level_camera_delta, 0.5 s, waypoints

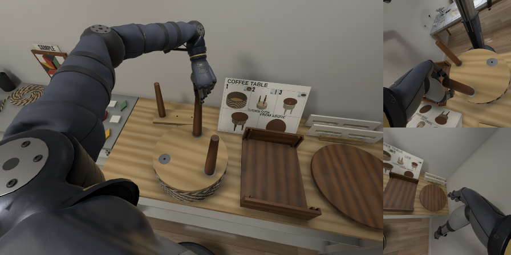R 478 193 54, 0 100 0, 60 0 80, 96, tips 15 -12 123, 21 106 124, 4 106 125, -13 107 122, -28 104 102. L 27 475 521, -1 100 1, -34 -1 94, 19, tips 15 -24 124, 15 -70 125, 7 -45 63, -10 -43 56, -22 -41 51. Base. Head 37 52. Camera 1643, 0 78 62, 100 0 0

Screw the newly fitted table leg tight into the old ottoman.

R499499500500500500500t500500500 L498499499500383499501t500501500i500500500m499501509r500502506l500502506 B500500500 E500500
